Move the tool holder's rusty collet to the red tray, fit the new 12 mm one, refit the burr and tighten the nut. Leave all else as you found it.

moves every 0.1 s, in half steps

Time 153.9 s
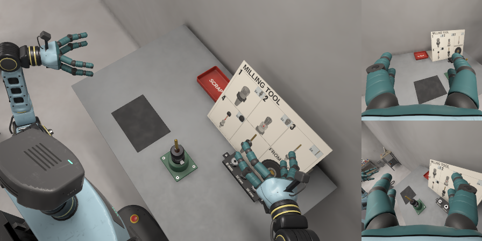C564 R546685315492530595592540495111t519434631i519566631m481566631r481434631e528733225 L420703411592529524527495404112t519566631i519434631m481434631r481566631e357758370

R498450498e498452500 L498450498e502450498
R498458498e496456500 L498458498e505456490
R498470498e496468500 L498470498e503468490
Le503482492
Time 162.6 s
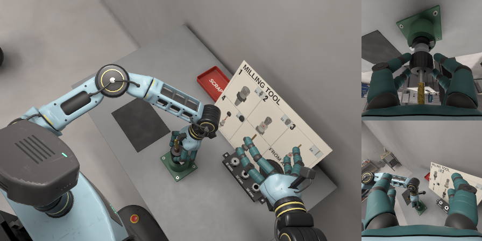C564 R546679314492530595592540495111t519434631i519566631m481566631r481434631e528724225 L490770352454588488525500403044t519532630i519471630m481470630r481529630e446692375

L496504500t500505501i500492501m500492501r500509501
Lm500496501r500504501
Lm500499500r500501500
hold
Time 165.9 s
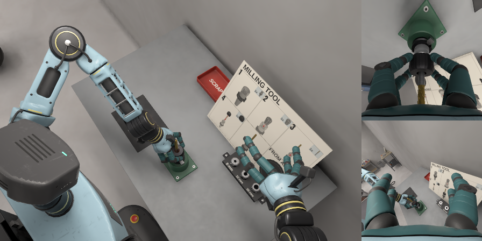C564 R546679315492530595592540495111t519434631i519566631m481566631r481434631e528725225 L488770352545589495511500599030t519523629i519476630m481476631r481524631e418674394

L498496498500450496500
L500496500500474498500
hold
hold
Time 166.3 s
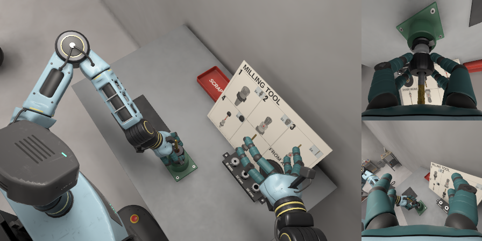C564 R546679314492530595591540495111t519434631i519566631m481566631r481434631e528725225 L488770351546589505489500599030t519523629i519476630m481476631r481524631e418682396

hold
R484522503502496496500t500503500i500497500m500497500r500503500 Lt499476490i501540478m501539478r501461479e493510507
R471548508507494493500t500512500i500488500m500488500r500512500 L498492500t500489497i500518494m500518494r500482494
R453580512511490489500 L494480499t500501500i500499500m500499500r500501500e481516514
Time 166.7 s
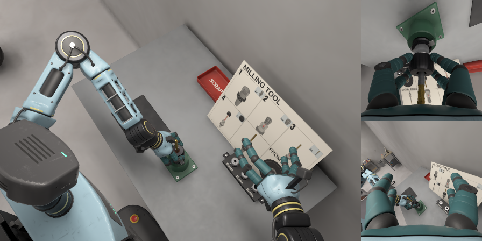C564 R545680315491530595592539496111t519436631i519564631m481564631r481436631e526728224 L489770351546589505489500599031t519523629i519476630m481475631r481524631e418683397

R440600515513486487500t500511500i500489500m500489500r500511500 L492460499t500503500i500497500m500497500r500503500e473514516
R436612517513484485500t500511499i500490499m500490499r500510499 L488432499t500504500i500496500m500496500r500504500e460502517
R436616517516484483500t500511500i500489500m500489500r500511500 L486410499t499509501i500492500m500492500r500509500
R440618519516486483500t500511500i500489500m500489500r500511500 L490392501t499509501r500508500
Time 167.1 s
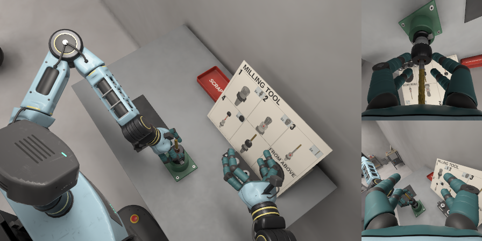C564 R536697317486523596595532506083t519451631i519550631m481550631r481450631e513745224 L488763351547588505489500599038t520527630i519472631m481472631r481527631e412683399

R442618521516486483500t500512500i500488500m500488500r500512500 L494378503t499506501
R444618523516486483500t500512500i500489500m500489500r500511500 L491376507502506504500e458444494
R440618523518486483500t500512500i500489500m500489500r500511500 L481384512505514506500e452448494
R430618522518488483500t500512500i500488500m500488500r500512500 L466406527513528515500
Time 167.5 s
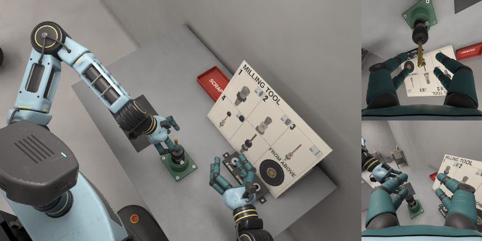C564 R527717321480515597596521516056t519466631i519537631m481537631r481463631e494757223 L487743352546589505490499600052t519534631i519466631m481466631r481534631e405675399

R418618519518490483500t500505500i500488500m500488500r500512500 L450434546518546522500
R406618516518490481500t500505500i500495500m500495500r500505500 L436464567523566530500
R400614515518490483500t500504500i500494500m500494500r500506500 L422488584527582536500
R402602524515492485500t500505499i500494498m500494498r500506498e389508502 L416504593527592540500
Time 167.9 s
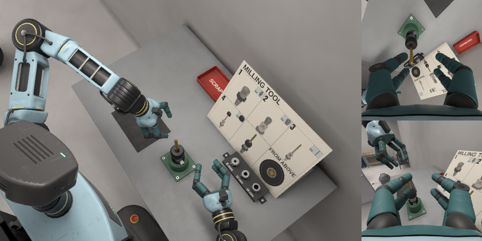C564 R511739325475505597597508525035t519475631i519527632m481527632r481473632e472762222 L477733362534594504525487596052t519534631i519466631m481466631r481534631e393674400

R411588536513494487500t500512496i500481494m500481494r500519494e412504514 L413510597522598542500
R421566555509494491500t500501500i500498500m500498500r500502500e443508527 L413512597516600542500
R431546572505496494500t500498501e469510537 L417512595513600539500
R444528585502498496500e490514549 L426512584507590537500
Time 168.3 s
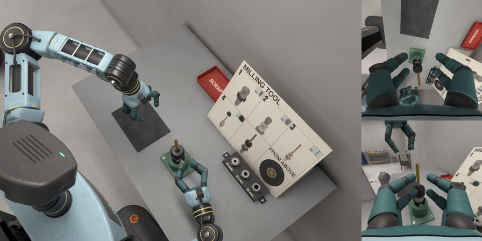C564 R497752333472500596596501528023t519480630i519519630m481519630r481481630e460763226 L462734378514599501575489566052t519534631i519466631m481466631r481534631e382680402

R456516591e501516556 L438510567503574530500
R467508581t500499500 L458508541502548520500
R476502564 L478504520
R484500541
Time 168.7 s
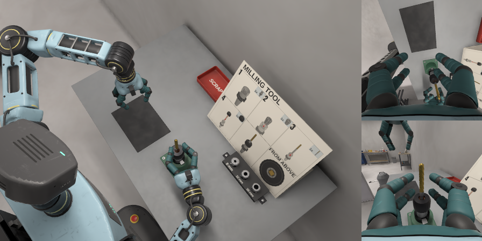C564 R490754347472500596596500528029t519477631i519522631m481522631r481478631e460766234 L454736388501600500593499537052t519534631i519466631m481466631r481534631e379682402

R492498521
hold
hold
hold
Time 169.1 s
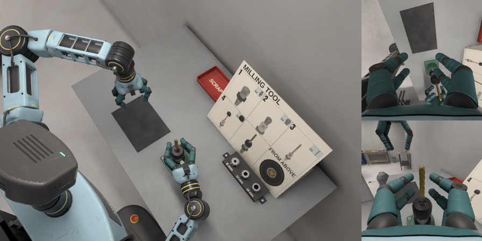C564 R489754350472500596596500528029t519477631i519522631m481522631r481478631e460766236 L454736388500600500593499536052t519534631i519466631m481466631r481534631e379682402

hold
hold
L500498496
R501498494 L503498494
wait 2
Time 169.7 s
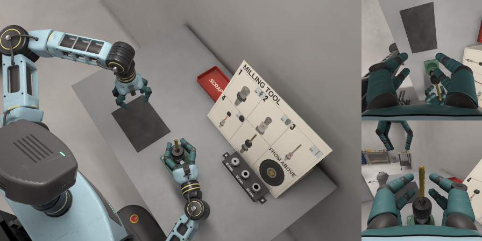C564 R490754350472500596596500528029t519477631i519522631m481522631r481478631e460766236 L454736388500600500593500537052t519534631i519466631m481466631r481534631e379682402

hold
hold
Rt500505500i500495500m500495500r500505500 L498498498500522500500
R500502498 L498498498500546500500
Ri500495500m500495500r500505500 L498498498500576500500
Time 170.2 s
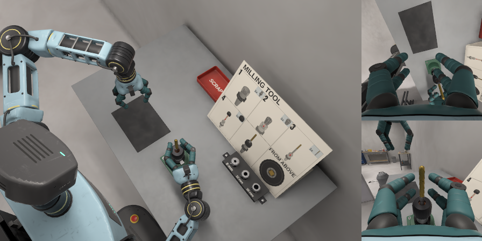C564 R490754350472500596596500528025t519479631i519521631m481521631r481479631e460766236 L454736388500600500595500531052t519534631i519466631m481466631r481534631e379682402

Rt500505500i500495500m500495500r500505500 L500498496500594500500e502500500
Rt500505500i500495500m500495500r500505500 L500500496500606500500
Rt500505500i500495500m500495500r500505500 L500500496500610500500
Rt500505500i500495500m500495500r500505500 L498500498502612500500
